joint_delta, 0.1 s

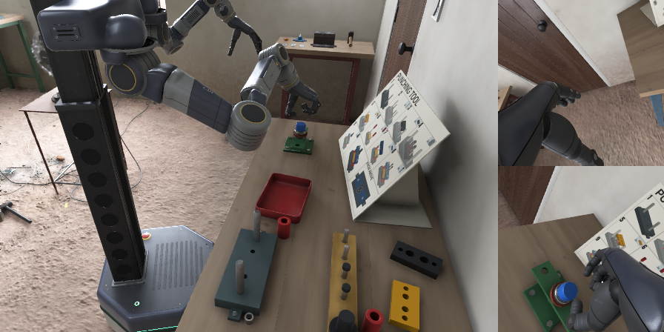R joints 22 71 -75 90 39 -83 56, 563 -40 936, 0 0 -100, 100 8 0, 26, tips 16 18 106, 16 75 107, 6 44 75, -10 40 66, -21 39 59. L joints 78 73 -54 116 70 -96 24, 425 337 1052, 0 0 -100, -100 0 0, 96, tips 15 12 123, 21 -106 124, 4 -106 125, -13 -107 122, -28 -104 102. Torso joints 550. Base. Camera 227 -1031 1425, 13 82 -55, 99 -15 0

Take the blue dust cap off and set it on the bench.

R503485490497486513501501t499499500i500500500m500500500r499500500l500500500 B500500500
